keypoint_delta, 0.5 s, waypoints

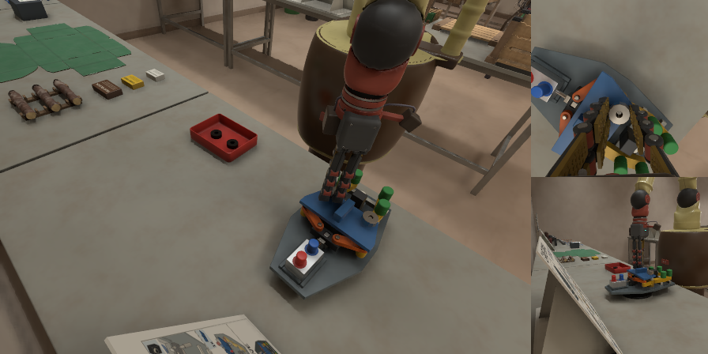R 161 384 378, 0 100 0, 11 0 99, 28. Base. Camera 504, 6 70 71, 100 -8 0

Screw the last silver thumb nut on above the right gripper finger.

R500501499473500531527500471 B500500500
